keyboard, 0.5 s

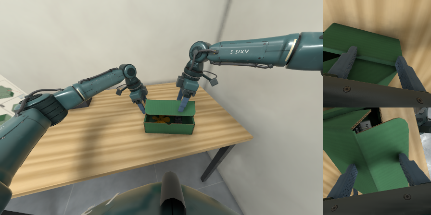R 82 292 378, -23 97 -5, -5 -6 -100, 75. L -91 382 462, 28 96 -1, 2 1 100, 70. Base. Head 4 40. Camera 475, 0 64 77, 100 0 0

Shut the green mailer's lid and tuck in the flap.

R> d1 f31 w24 i4 x1
